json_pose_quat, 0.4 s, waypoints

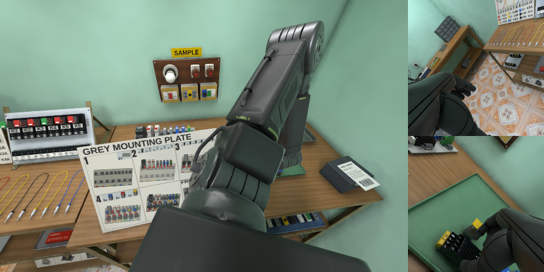R -36 -529 850, 0 0 -100, 42 -91 0, 22, tips 13 15 105, 13 63 105, 5 37 62, -8 34 56, -18 33 50. L 506 257 1161, 0 0 -100, -100 0 0, 81, tips 13 10 103, 18 -89 104, 3 -90 105, -11 -90 102, -24 -88 86. Base. Head -75 43. Camera 72 -81 1404, 19 -71 -68, -97 -26 0
{"right": {"position": [-0.036, -0.529, 0.850], "rotation": [0.001, 0.977, 0.213, 0.001], "gripper": 0.022, "thumb": [0.013, 0.015, 0.105], "index": [0.013, 0.063, 0.105], "middle": [0.005, 0.037, 0.062], "ring": [-0.008, 0.034, 0.056], "little": [-0.018, 0.033, 0.050]}, "left": {"position": [0.506, 0.257, 1.161], "rotation": [0.001, 0.707, -0.707, -0.001], "gripper": 0.081, "thumb": [0.013, 0.010, 0.103], "index": [0.018, -0.089, 0.104], "middle": [0.003, -0.090, 0.105], "ring": [-0.011, -0.090, 0.102], "little": [-0.024, -0.088, 0.086]}, "base": [0.000, 0.000, 0.000], "head": [-1.309, 0.751]}

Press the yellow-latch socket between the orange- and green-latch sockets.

{"right": {"position": [-0.036, -0.529, 0.836], "rotation": [0.001, 0.977, 0.213, 0.000], "gripper": 0.023, "thumb": [0.012, 0.014, 0.105], "ring": [-0.008, 0.034, 0.055], "little": [-0.018, 0.033, 0.051]}, "left": {"position": [0.507, 0.257, 1.161], "rotation": [0.001, 0.707, -0.707, 0.000]}}
